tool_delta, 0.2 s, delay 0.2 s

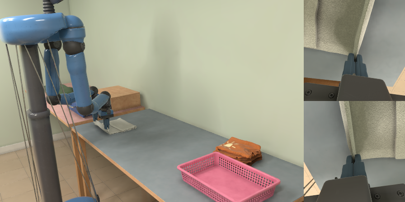R -362 705 2022, -4 100 -3, 84 5 54, 5. L -479 706 2220, -3 100 -2, -84 -4 -54, 4. Base. Camera 759, -2 25 97, 100 6 0

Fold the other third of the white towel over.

R497526478503500500495 L502475480496500500496 B500500500
